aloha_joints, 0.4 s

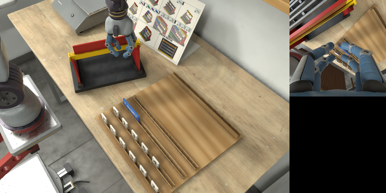R joints 17 5 112 -2 63 32, 689 -136 246, -1 -3 -100, 67 -74 2, 15, tips 18 -16 146, 18 15 146, -18 15 147, -18 -16 146. Torso joints 413. Base. Camera 332 -745 900, 36 47 -80, 79 -61 0
[0.301, 0.091, 1.950, -0.041, 1.104, 0.550, 0.12, 0.018, -0.016, 0.146, 0.018, 0.015, 0.146, -0.018, 0.015, 0.147, -0.018, -0.016, 0.146, 0.413, 0.000, 0.000, 0.000]

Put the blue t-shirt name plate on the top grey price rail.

[0.441, 0.131, 2.040, -0.036, 0.969, 0.104, 0.12, 0.018, -0.015, 0.146, 0.018, 0.015, 0.146, -0.018, 0.015, 0.146, -0.018, -0.015, 0.146, 0.413, 0.000, 0.000, 0.000]
